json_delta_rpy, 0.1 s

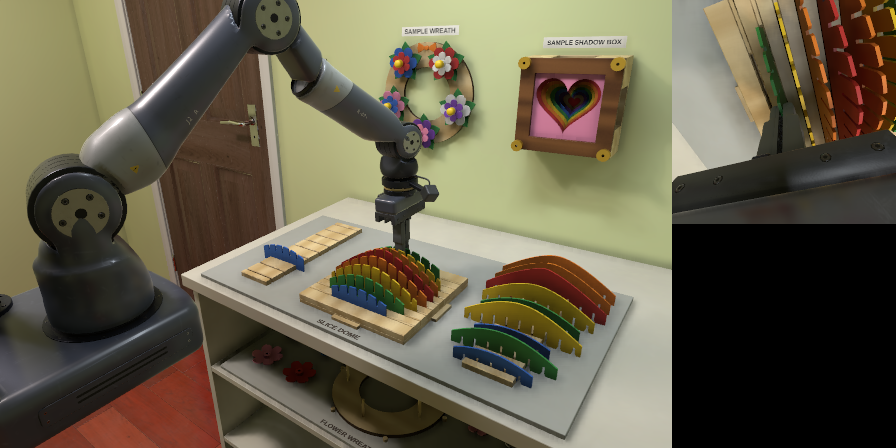R 581 -186 83, -1 -4 -100, -100 0 1, 2. Base. Camera -189 -678 518, 70 61 -38, 64 -77 -5

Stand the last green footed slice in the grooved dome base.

{"arm": {"position": {"x": 0.1, "y": -1.3, "z": -2.0}, "rotation": {"roll": 0.7, "pitch": 0.1, "yaw": 0.0}, "grip": 0.00}}
